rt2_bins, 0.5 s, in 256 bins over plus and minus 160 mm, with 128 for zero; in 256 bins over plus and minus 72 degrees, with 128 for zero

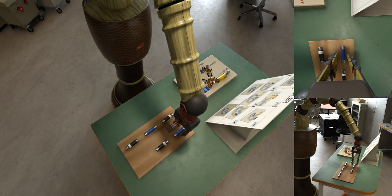R 714 -137 909, 0 0 -100, 100 -2 0, 34. Base. Camera 811 -371 1629, -40 26 -88, 60 80 -4

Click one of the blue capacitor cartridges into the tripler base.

0 128 129 120 128 128 128 190 128 128 128
